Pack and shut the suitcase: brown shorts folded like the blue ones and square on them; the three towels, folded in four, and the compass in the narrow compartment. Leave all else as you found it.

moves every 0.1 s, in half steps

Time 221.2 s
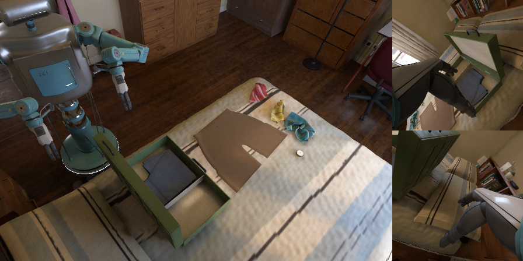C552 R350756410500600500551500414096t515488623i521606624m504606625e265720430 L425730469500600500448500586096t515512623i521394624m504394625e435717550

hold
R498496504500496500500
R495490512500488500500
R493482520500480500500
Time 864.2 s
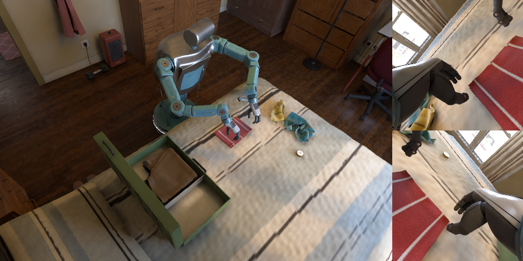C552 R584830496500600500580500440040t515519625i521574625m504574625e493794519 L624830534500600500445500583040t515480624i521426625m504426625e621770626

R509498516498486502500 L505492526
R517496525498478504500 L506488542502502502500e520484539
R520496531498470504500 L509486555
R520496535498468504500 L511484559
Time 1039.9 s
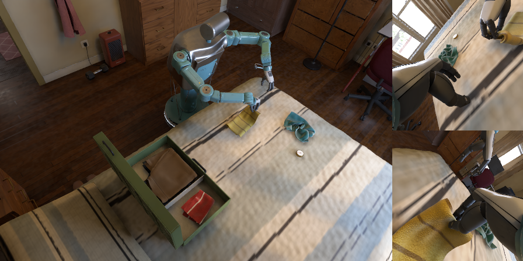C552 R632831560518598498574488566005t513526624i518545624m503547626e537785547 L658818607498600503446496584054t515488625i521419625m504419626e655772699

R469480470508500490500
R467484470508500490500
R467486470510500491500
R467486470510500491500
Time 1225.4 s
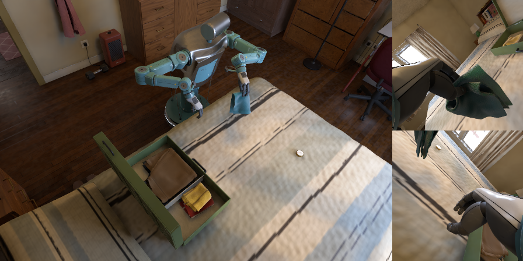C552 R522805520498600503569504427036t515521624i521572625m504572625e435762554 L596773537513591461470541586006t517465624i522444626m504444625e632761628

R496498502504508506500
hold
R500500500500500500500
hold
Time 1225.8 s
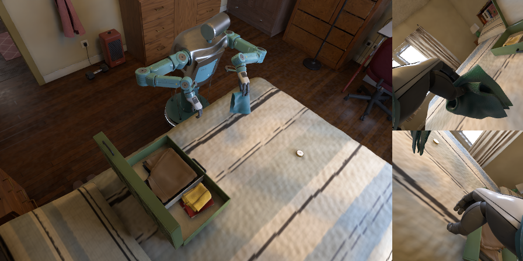C552 R521805520495600505566507425036t515521624i521572625m504572625e436763553 L596773537513591461470541586006t517465624i522444626m504444625e631761628

hold
hold
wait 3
L502498502
L504498502 B500499500
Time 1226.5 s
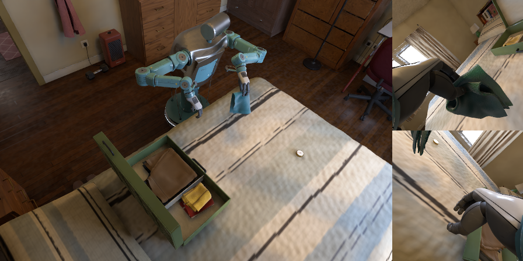C552 R521805520496600505566507425036t515521624i521572625m504572625e436762554 L596773537513591461470541586006t517465624i522444626m504444625e632761628

L504500504 B500498499
L504500506500498500500 B500497498
L508500506 B501497498
L510500508 B501496499
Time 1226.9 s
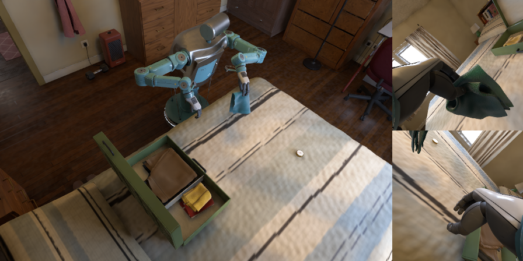C552 R519805519496600505566506425036t515521624i521572625m504572625e435762553 L596772537514591461470541586006t517465624i522444626m504444625e632761627

L511500511 B501496498
L511500513 B501495497
L513500513 B501494497
L515500513500498500500 B501493497
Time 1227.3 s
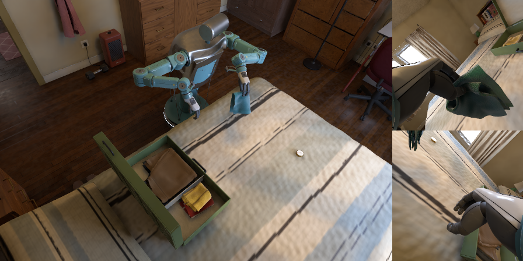C552 R517805517496600505565506424036t515521624i521572625m504572625e433762552 L596773537513591461470541586006t517465624i522444626m504444625e632761627

L515498515 B501493497
L517498517500498500500e515494517 B501492496
L521500519 B501492496
L521500519500498500500 B501491496
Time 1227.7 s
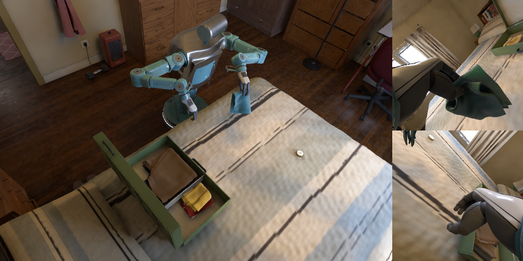C552 R512805514496600505564506423036t515521624i521572625m504572625e429762550 L596772538513591461470541586006t517465624i522444626m504444625e633761626

L523500521 B501490496
L523500523502498500500 B501490495
L523500525 B502489495
L527500525500498500500 B502489495
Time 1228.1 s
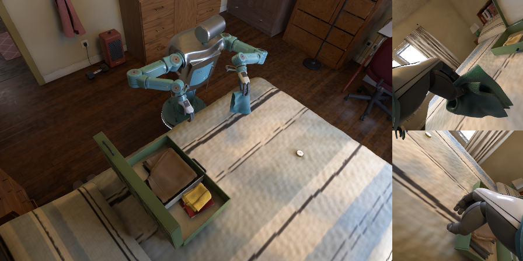C552 R507805511496600505563506423036t515521624i521572625m504572625e424762548 L596772538513591461470541586006t517465624i522444626m504444625e633762626

L527500525500496500500 B502488494
L529500527 B502488494
L529500527500498500500 B502487494
L531500530500498500500e522498533 B502487494
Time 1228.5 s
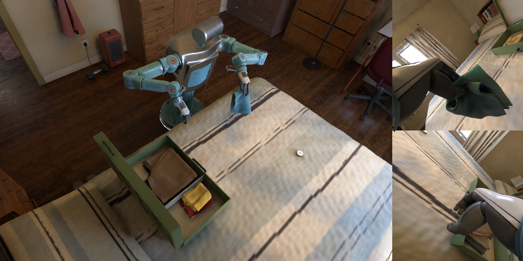C552 R502805507496600505562506422036t515521624i521572625m504572625e419762545 L597773538513591461470541586006t517465624i522444626m504444625e633763625

L530498532 B502486493
L532498532500496500500 B502486493
L532500532 B502485493
L534500532500496500500 B502485493
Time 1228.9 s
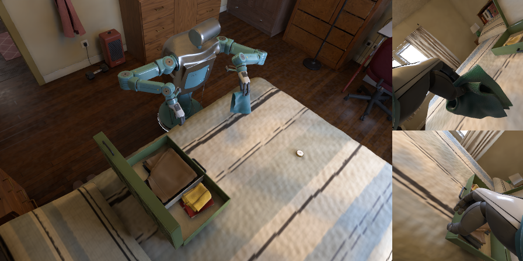C552 R494805503496600505560506420036t515521624i521572625m504572625e412762543 L597772538513591461470541586006t517465624i522444626m504444625e633764625

L534500534 B502485493
L536500534502498500500 B502485493
L538500536502496500500 B502484492
L536500536 B502484492
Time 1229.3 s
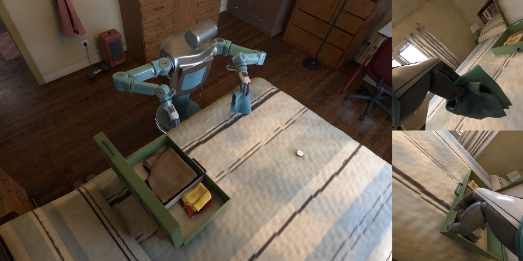C552 R485805498496600505558506419036t515521624i521572625m504572625e405762540 L597772538513591462469541586006t517465624i522444626m504444625e632765626

L536500536500496500500e520498551 B502484492
L538500536 B502483492
L538500538500496500500 B503483492
L538500538 B503483492
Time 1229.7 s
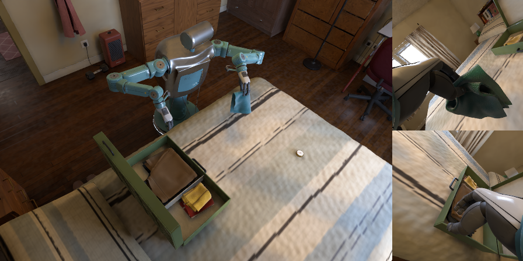C552 R475805493496600505556506417036t515521624i521572625m504572625e396762537 L597772538513591461470541586006t517465624i522444626m504444625e630765628

L540500538500496500500 B502483492
L540500538 B502483492
L538498538500496500500 B502483492
L540500538 B503483492
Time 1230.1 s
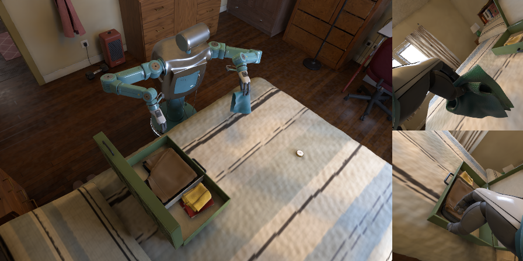C552 R466805488496600505554506416036t515521624i521572625m504572625e388762534 L597772539513591461469541586006t517465624i522444626m504444625e626766631

L538500538500496500500 B503483492
L538500538 B502483492
L538500538502496500500 B502483492
L540498540 B503483492
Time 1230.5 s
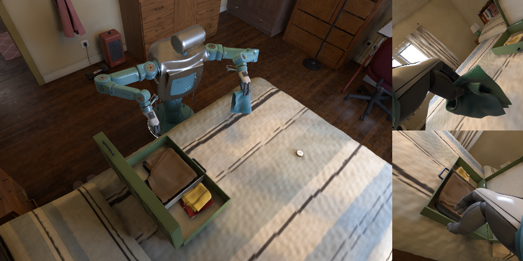C552 R456805484497600505552506415036t515521624i521572625m504572625e380762532 L597772539513591462469540586006t517465624i522444626m504444625e622767635

L540500538500496500500 B503483492
L538500536 B502483492
L536500538500496500500 B502483492
L536500538 B502483492
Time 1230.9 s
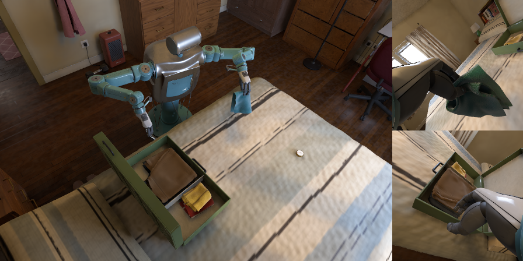C552 R448805480497600506550506414036t515521624i521572625m504572625e372762529 L597772539513591461469541586006t517465624i522444626m504444625e615766639

L538500536500496500500 B502484492
L536500536 B502484492
L536500536500498498500 B503484492
L534500534500496498500 B503484493
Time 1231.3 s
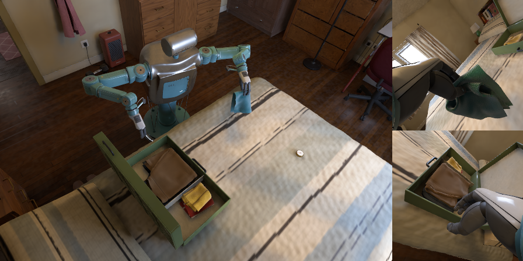C552 R438805476497600506548506412036t515521624i521572625m504572625e363762527 L598773539514591461470541586006t517465624i522444626m504444625e607765643

L534500532500496500500 B502485493
L534500534 B502486493
L532498534500498500500 B502486493
L533500530500496500500 B502486494
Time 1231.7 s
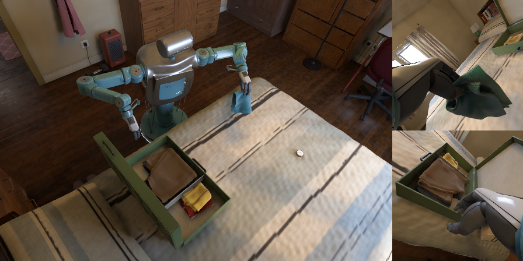C552 R430805473497600506546506411036t515521624i521572625m504572625e356762526 L598773539514591461470541586006t517465624i522444626m504444625e599763646

L531500530 B502486494
L531500530500498500500 B502487494
L529500527500498500500 B502488494
L527500527500498500500 B501488494
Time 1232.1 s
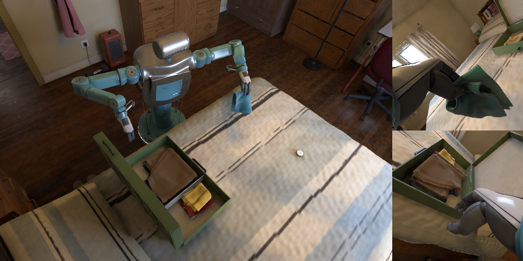C552 R422805470497600506544506410036t515521624i521572625m504572625e350762524 L598773539514591461470541586006t517465624i522444626m504444625e591761648

L527500525500498500500e487500525 B501488494
L525498525500496500500 B502489495
L525498523 B502490495
L523502521 B501490495
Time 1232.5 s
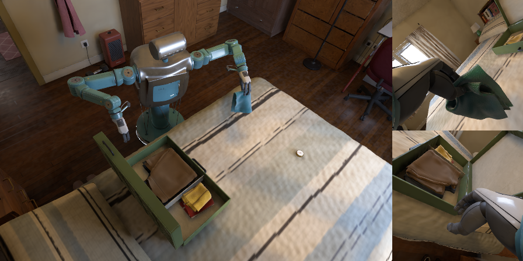C552 R416805468497600506543507410036t515521624i521572625m504572625e344762523 L598773539514591461469541586006t517465624i522444626m504444625e585761648

L521500521500498500500 B501490495
L519498519 B501491496
L519500517500498500500 B501492496
L517500517 B501493497
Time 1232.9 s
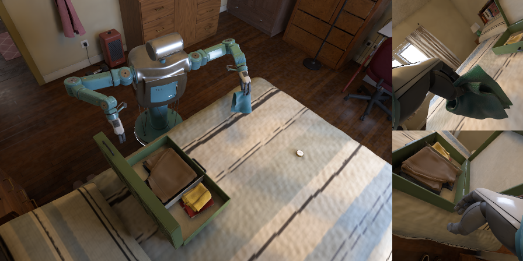C552 R411805466497600506542507409036t515521624i521572625m504572625e339762523 L598773539514591461469541586006t517465624i522444626m504444625e580760648

L515500517500498500500 B501493497
L515500515 B501494497
L511500513 B501495497
L511500511 B501495498
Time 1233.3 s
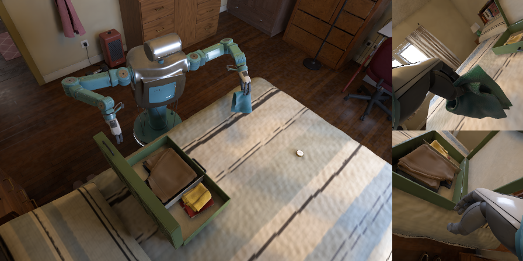C552 R407805465497600506541506409036t515521624i521572625m504572625e336762522 L598772540514591461470541586006t517465624i522444626m504444625e576760648

L510500508 B501495498
L508500506500498500500 B501496498
L506500506
L506500506 B500498499
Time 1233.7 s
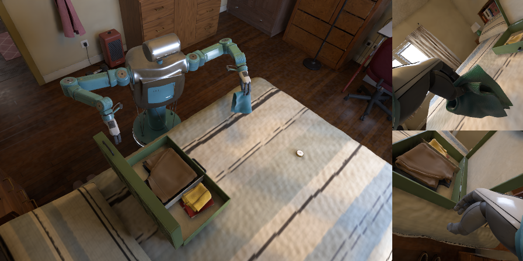C552 R405805464497600506540506409036t515521624i521572625m504572625e335762522 L598773539514591462469541586006t517465624i522444626m504444625e574760647

hold
L500498500
hold
hold
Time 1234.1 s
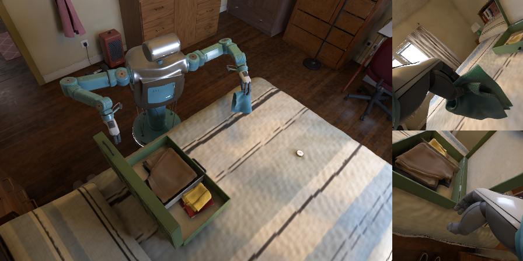C552 R405805464497600506540506409036t515521624i521572625m504572625e334762522 L598773539514591462469541586006t517465624i522444626m504444625e573760647

hold
hold
hold
hold
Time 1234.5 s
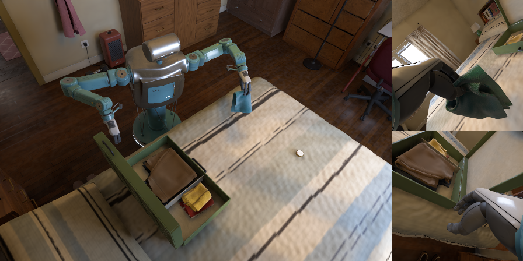C552 R405805464497600506540506409036t515521624i521572625m504572625e334762522 L598772539514591462469541586006t517465624i522444626m504444625e573760647

hold
hold
hold
hold
hold
